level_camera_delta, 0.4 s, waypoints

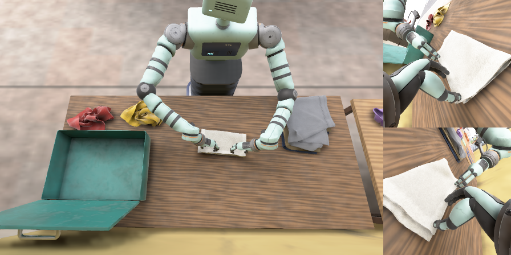R 80 1088 262, -2 98 -18, 99 0 -10, 52, tips 13 7 104, 18 72 106, 4 72 105. L 244 1087 245, -2 98 -17, 99 0 -11, 53, tips 13 -7 105, 17 -72 105, 4 -72 105. Base. Camera 1135, -1 94 33, 100 1 0

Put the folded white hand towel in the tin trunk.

R498518499501500500501i500500500m500500500 L491519499500500500501t500500500i500500500m499500500 B500500500
